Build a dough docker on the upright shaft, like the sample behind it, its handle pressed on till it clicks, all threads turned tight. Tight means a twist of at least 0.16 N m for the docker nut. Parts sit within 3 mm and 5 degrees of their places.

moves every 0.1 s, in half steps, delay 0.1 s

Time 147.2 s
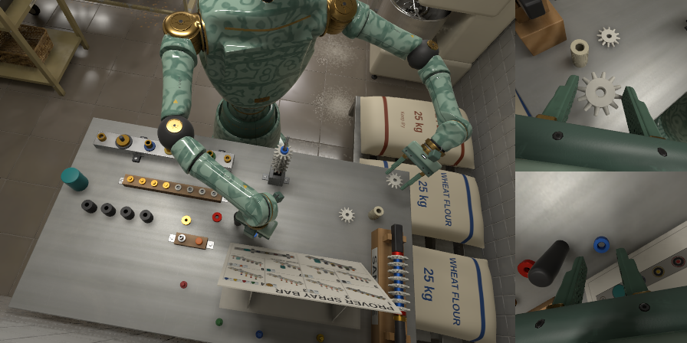C565 R515740311500600500587500451038e460677357 L623725351443571458441501581055e647686446

L418420512501506502500
L418422512501506502500e502472495
L418422512499508503500e500472489
L418420512
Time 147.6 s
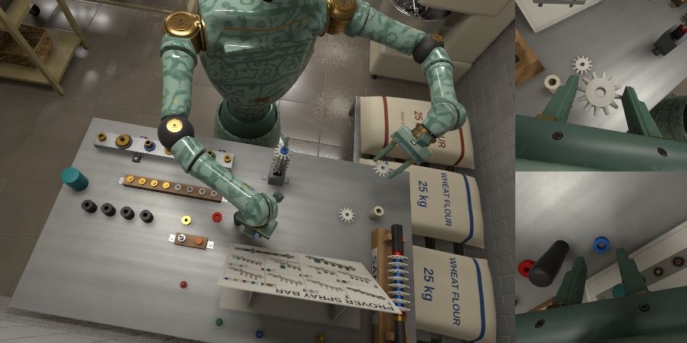C565 R516740311500600500587500451038e460677357 L606708354442571461444500583055e648680446

L418422512500506500500
L418422512500506500500
L418420512501506502500
L418420512499506503500
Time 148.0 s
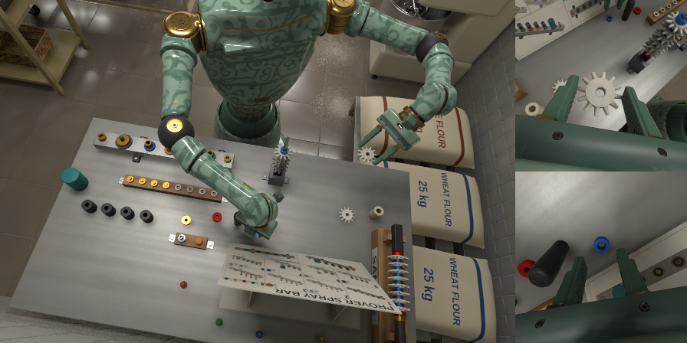C565 R515740311500600500587500451038e460677357 L588691356440571463448500585055e647674441

L418422512498508501500
L418422512500508500500
L416422513500506500500
L414426514500506500500
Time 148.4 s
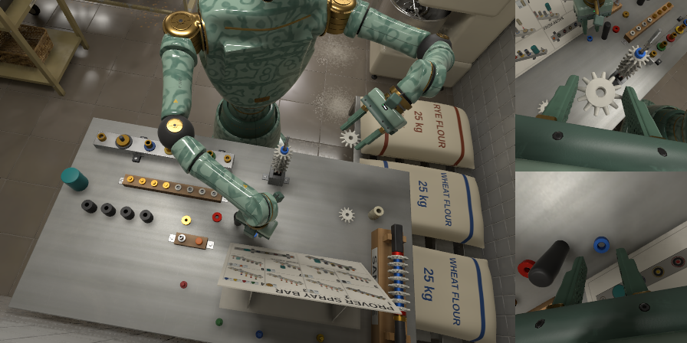C565 R516740311500600500587500451038e460677357 L571674358438571466452500588055e642667432

L409438517499506503500
L402458515499506503500
L404500515500506500500
L413540510500506500500
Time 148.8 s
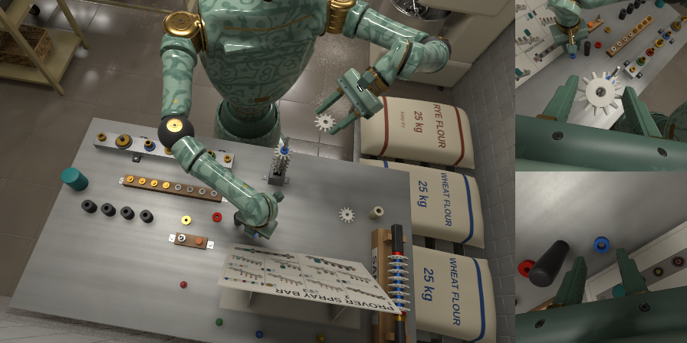C565 R515740311500600500587500451038e460677357 L551663361437571469456500590055e634659421

L430552505
L447546499499504503500
L458536495
L466526493
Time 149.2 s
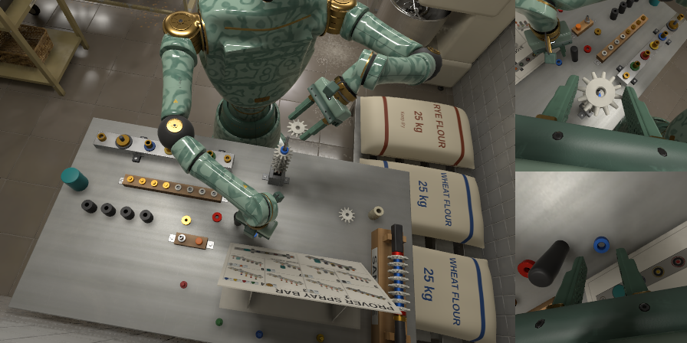C565 R516740311500600500587500451038e460677357 L536674362436571471459500591055e628663413

L480514496
L495504498
hold
hold
